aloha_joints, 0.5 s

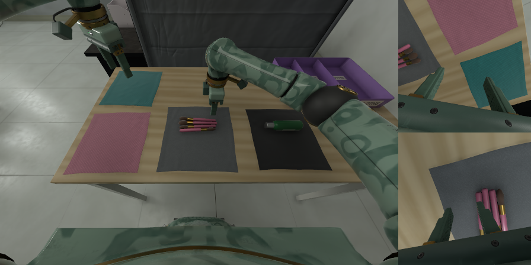R joints 86 14 -74 77 112 -118 10, 572 -57 53, 0 2 -100, -100 1 0, 44. L joints 117 39 -95 78 140 -118 43, 597 256 208, 0 0 -100, 59 81 0, 73. Torso joints 224. Base. Head 0 57. Camera 187 0 463, 54 0 -84, 0 -100 0
[2.049, 0.674, -1.663, 1.361, 2.438, -2.061, 0.750, 0.66, 1.503, 0.252, -1.297, 1.340, 1.949, -2.064, 0.167, 0.40, 0.224, 0.000, 0.000, 0.000, -0.002, 0.999]

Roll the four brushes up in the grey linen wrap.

[1.884, 0.581, -1.580, 1.382, 2.276, -1.972, 0.473, 0.55, 1.508, 0.277, -1.257, 1.236, 1.937, -2.065, 0.032, 0.33, 0.224, 0.000, 0.000, 0.000, -0.005, 0.998]
